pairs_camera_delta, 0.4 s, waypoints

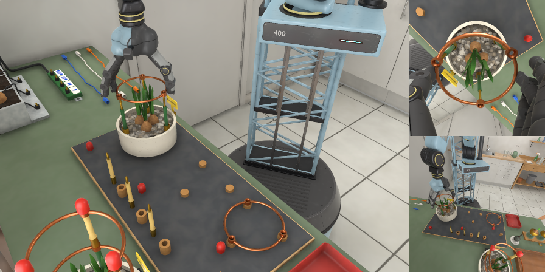R -174 -138 946, 0 78 62, -100 -3 5, 133, tips 0 -81 177, 30 94 176, 0 76 178, -30 102 174. Camera 684, -1 -78 -62

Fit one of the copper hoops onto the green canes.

position x=+0 y=+13 z=+10 rotation rx=+0.0 ry=+0.1 rz=+0.1 grip=-17 thumb thumb_x=+0 thumb_y=+17 thumb_z=+3 index index_x=+0 index_y=+0 index_z=+0 middle middle_x=+0 middle_y=-25 middle_z=+2 ring ring_x=+0 ring_y=+6 ring_z=-4
